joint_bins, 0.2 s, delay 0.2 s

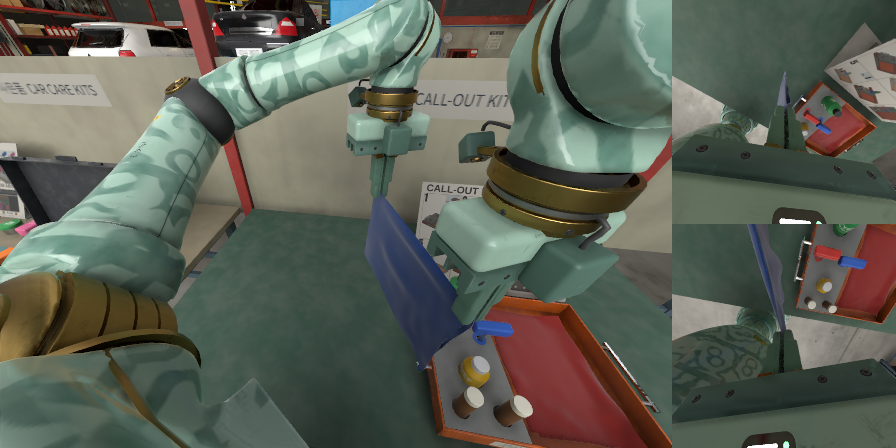R joints 132 8 -90 104 157 -105 74, 326 33 354, -1 -1 -100, 82 -58 0, 3. L joints 120 45 -85 101 160 -135 -17, 458 221 365, 0 -1 -100, 81 -59 0, 3. Torso joints 311. Base. Head 40 38. Camera 143 56 559, 60 51 -62, 64 -77 0

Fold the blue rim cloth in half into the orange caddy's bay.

129 127 128 128 128 128 129 10 128 129 128 129 128 128 128 10 128 135 122 122 128 128
